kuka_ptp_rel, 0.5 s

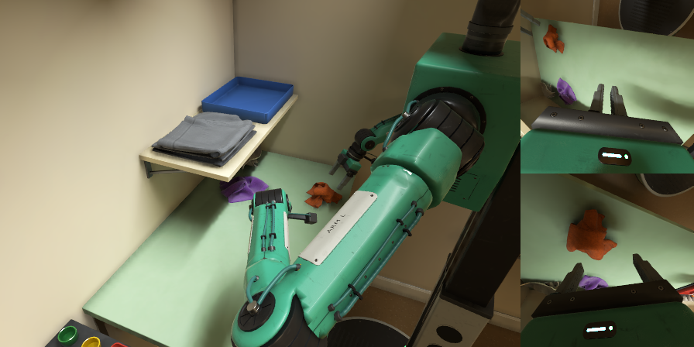R joints -10 61 -34 113 40 -41 0, 394 -331 132, 35 27 -89, -64 76 -2, 95. L joints 30 67 -65 129 65 -51 66, 373 200 269, 8 -49 -87, -15 85 -50, 13. Torso joints 919. Base. Camera 63 836 953, 43 -71 -56, -85 -53 2

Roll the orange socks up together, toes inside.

R: PTP_REL {A1 13.88, A2 -4.65, A3 -8.10, A4 -3.49, A5 4.98, A6 -15.08, A7 -14.22}
